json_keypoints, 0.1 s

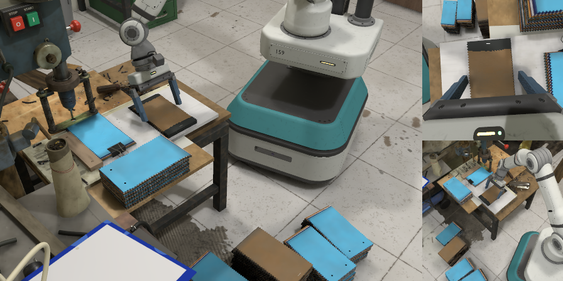R 565 -247 440, 15 40 -91, 94 -34 0, 110. Camera 1415 348 1183, -68 -35 -64, -46 89 0
{"arm": {"points": [547.1, -294.2, 548.5, 503.9, -224.2, 439.6, 626.0, -269.1, 440.0]}}

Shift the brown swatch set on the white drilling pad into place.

{"arm": {"points": [544.9, -293.5, 550.2, 502.0, -223.6, 441.1, 624.0, -268.4, 441.9]}}
